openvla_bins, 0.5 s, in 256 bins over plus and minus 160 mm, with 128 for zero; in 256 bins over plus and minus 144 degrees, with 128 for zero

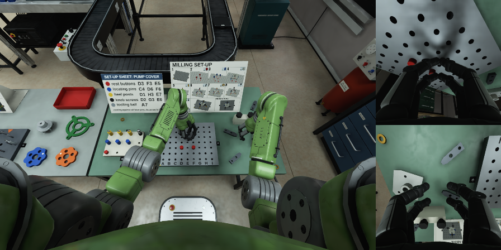R 299 52 767, 0 50 87, -100 0 0, 34, tips 18 -25 146, 18 25 147, -18 25 147, -18 -25 147. L 8 59 834, 22 69 69, 76 -56 32, 0, tips 18 8 146, 18 -5 146, -18 -6 146, -18 6 146. Base. Head 0 60. Camera 812, 0 -50 -87

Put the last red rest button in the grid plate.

128 128 128 128 128 128 69 128 128 128 128 128 128 128 128 128 128 128 128 72 123 95 128 128 128 67 128 143 130 128 108 130 128 109 130 128 147 130 128 128 128 128 128
